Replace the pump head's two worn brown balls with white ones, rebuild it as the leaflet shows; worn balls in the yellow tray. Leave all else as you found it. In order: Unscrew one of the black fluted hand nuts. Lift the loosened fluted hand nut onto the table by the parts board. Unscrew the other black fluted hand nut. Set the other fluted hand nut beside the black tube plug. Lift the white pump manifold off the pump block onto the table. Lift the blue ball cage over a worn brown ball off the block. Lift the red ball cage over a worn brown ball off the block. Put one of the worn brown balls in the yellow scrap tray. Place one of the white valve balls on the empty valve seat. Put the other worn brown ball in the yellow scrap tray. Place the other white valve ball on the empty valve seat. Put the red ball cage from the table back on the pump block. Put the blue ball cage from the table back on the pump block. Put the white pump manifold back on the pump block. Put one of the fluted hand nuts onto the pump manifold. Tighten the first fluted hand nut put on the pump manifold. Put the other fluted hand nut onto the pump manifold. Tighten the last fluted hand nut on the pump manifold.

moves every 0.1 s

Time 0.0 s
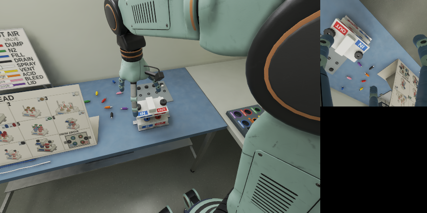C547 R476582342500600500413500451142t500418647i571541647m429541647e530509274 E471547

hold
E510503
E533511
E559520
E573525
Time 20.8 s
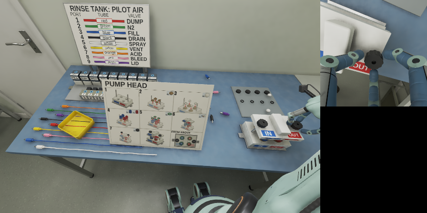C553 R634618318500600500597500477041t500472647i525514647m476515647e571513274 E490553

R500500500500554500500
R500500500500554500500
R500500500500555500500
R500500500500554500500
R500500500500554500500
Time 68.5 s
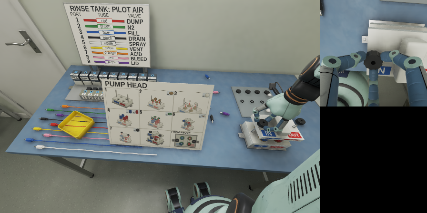C553 R601618320500600500592500460030t500476646i519511646m480511646e553507264 E490553

R500499499500446500500
R500500500500447500500
R500500499501447499500
R500499499501446499500
R500499499500447500500
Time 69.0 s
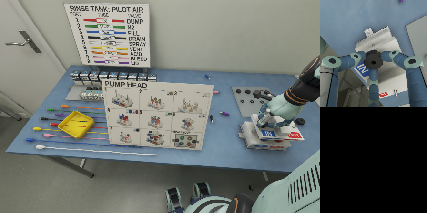C553 R601617320500600501583499556030t500477646i520512646m481512646e553507264 E490553

R500500499500446500500
R500500499500446499500
R500499499500447499500
R501499500500446500500
R501500500500446500500
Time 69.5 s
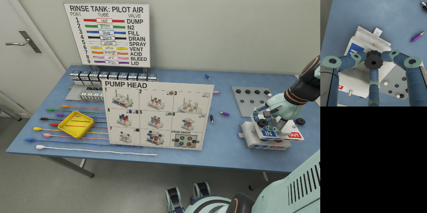C553 R601617320500600500497500600030t500477646i520512646m481512646e553507264 E490553

R501499499500446499500
R500499499500447499500
R500500500500446500500
R501499500500446500500
R501499500501446499500
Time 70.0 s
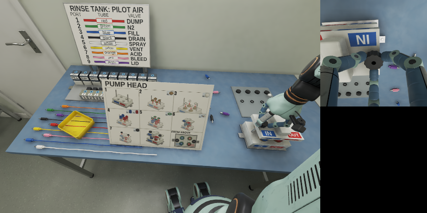C553 R601617320499600500414499551030t500477646i519512646m480512646e553507264 E490553

R500500500501446499500
R500499500500447500500
R501499500500448500500
R500500500500456499500m514494494
R500499500500467499500
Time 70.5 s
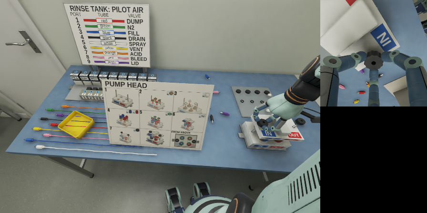C553 R601617320500600500409500459030t500477646i519512646m480512646e553507264 E490553

R500499500500482500500
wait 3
Rt500505498i494496497m507497497
Rt500501500i499500500m501500500
Rt500498500i502501500m498501500
Rt500497500i503502500m497502500
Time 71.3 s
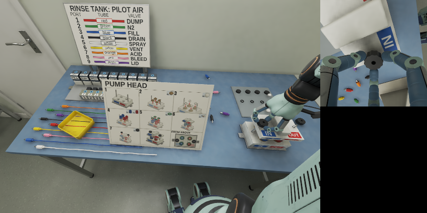C553 R601617320500600500416500445033t500475646i521513646m479513647e553507264 E490553

hold
Rt500498500
Ri502500500m498500500
Rt500498500
R500500500500506500500
R500500500500518500500i501500500
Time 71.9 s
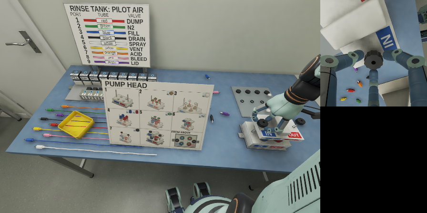C553 R601617320500600500413500452040t500472646i524514646m476514646e553507264 E490553

R500501500500532500500
R500501500500544500500
R500500500500551501500
R500500500500553501500
R500500500500553500500
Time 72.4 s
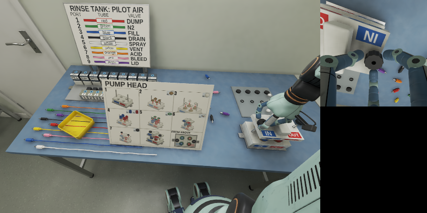C553 R601617320500600501407499536040t500472646i524514646m476514646e553507264 E490553

R500500500500554500500
R500500500500554501500
R500500500499553501500
R500500500499554501500
R500500500500554500500
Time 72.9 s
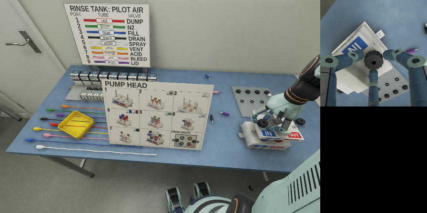C553 R601617320500600500471500596040t500472646i524514646m476514646e553507264 E490553

R500500500500553500500
R500500500500553501500
R500500500500553501500
R500500500500553500500
R500500500500554500500
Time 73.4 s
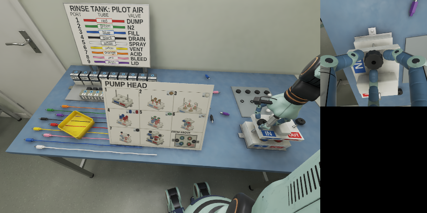C553 R601617320500600500572500569040t500472646i524514646m476514646e553507264 E490553

R500501500500553501500
R500501500500553501500
R500500500500554500500
R500500500500554500500
R500500500500553501500
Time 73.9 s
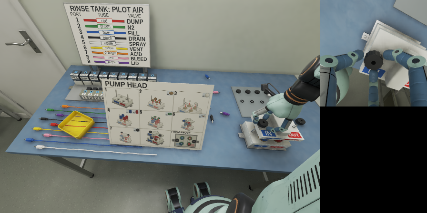C553 R601618321500600501597500476040t500472646i524514646m476514646e553507264 E490553

R500500500500553501500
R500500500499553500500
R500500500499554500500
R500500500500553500500
R500500500500553500500
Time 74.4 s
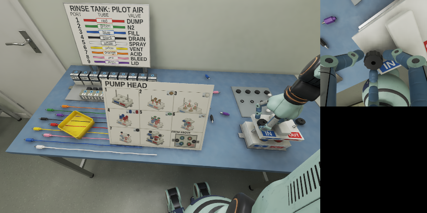C553 R601617320500600500532500405040t500472646i524514646m476514646e553507264 E490553

R500500500500553501500i501501501
R500500500500549501500
R500500500500539500500
R500500500500525500500
R500500500500511500500
